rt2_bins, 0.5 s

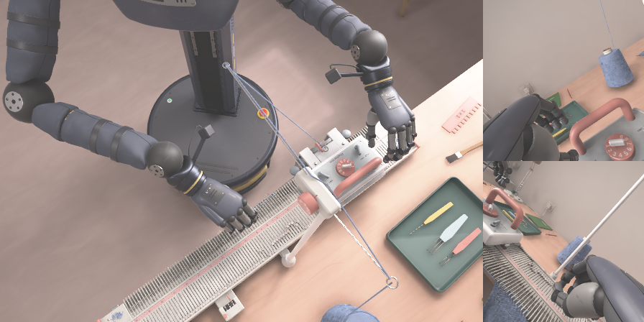R 480 210 842, 18 39 -91, 39 82 42, 0, tips 30 55 114, 21 68 126, 5 41 99, -10 37 92, -23 34 82. L 291 489 886, 45 11 -89, -71 -56 -43, 40, tips 15 -19 124, 21 -75 125, 4 -74 125, -12 -75 122, -27 -77 109. Camera 673 252 1721, -35 -7 -94, -16 99 -2

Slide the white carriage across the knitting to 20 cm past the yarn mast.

0 102 41 142 128 128 128 0 124 101 127 128 149 128 128 156 132 128 159 133 125 163 129 137 132 110 128 128 128 189 128 123 128 128 135 128 128 135 128 128 135 128 128 134 128
